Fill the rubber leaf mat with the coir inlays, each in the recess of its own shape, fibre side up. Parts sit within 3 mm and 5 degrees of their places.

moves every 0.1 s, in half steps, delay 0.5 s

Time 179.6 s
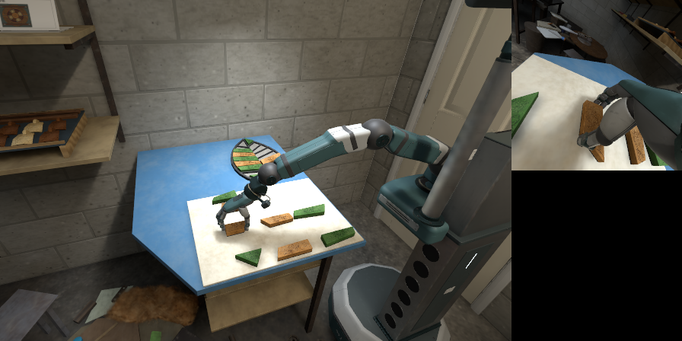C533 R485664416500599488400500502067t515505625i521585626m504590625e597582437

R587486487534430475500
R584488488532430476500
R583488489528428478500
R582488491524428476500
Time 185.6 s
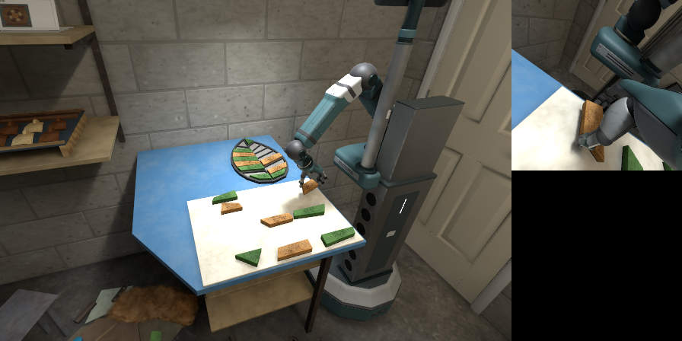C533 R563664481495599512595501531067t515505625i520586626m504590625e598553493

R500520500
R501524498
R499522497t500507500i500498500m500495500
R500514500t500502500i500499500m500498500
Rt500499500i500501500m500501500
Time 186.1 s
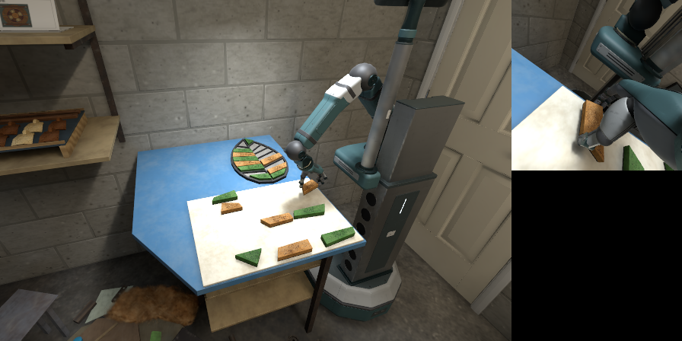C533 R563665481496599512595500531067t515505625i520586626m504590625e598553493

Rt500497500i500503500m500503500
Rt500497500i500504500m500504500
hold
Ri500504500m500501500
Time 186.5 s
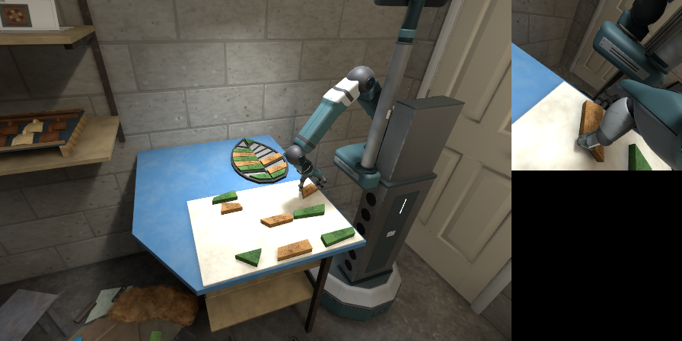C533 R563669481496599512595500531068t515505625i520586626m504590626e596556492

Rt500499500i500504500
R501498498t500499500
R501490498
R500480500
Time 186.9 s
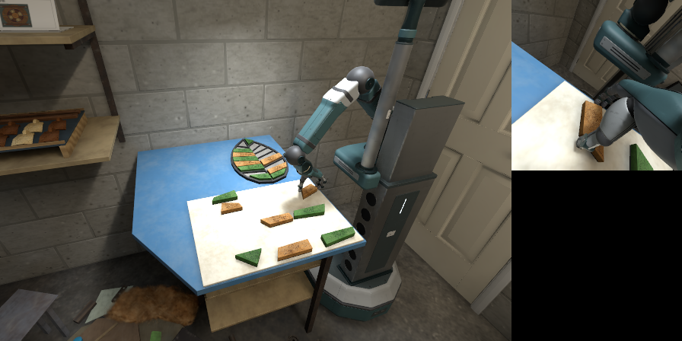C533 R563669481496599512595500531075t515502625i520590626m504594626e596555492

R500472500500502500500i501500500
R500468500
R500472500500500500500
R502478501
hold
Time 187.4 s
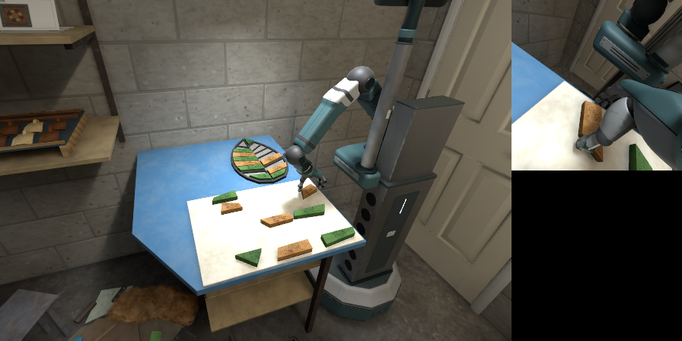C533 R563668481495599512595501531078t515501625i521593626m504594626e597554492

R500496500
hold
hold
hold
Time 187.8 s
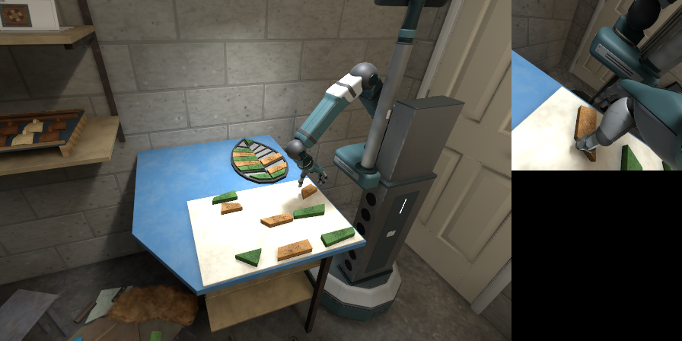C533 R563662481495599512595501531078t515500625i521593626m504594626e599552494

B496500500
B488500500
B478500500
B469500500
B461500500
